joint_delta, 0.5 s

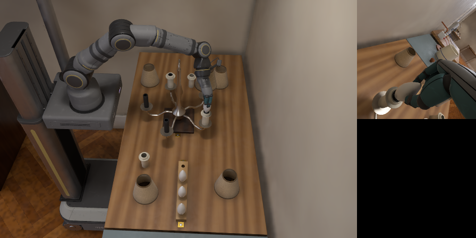R joints 3 41 18 78 127 -72 -67, 571 -25 230, 2 0 -100, 18 -98 1, 12, tips 10 22 105, 14 56 105, 5 38 58. Torso joints 591. Base. Camera 481 -927 1165, -2 65 -76, 100 4 1

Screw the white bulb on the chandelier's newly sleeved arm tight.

R500500500499500499500507t496496500i505505500m500500499 B500500500
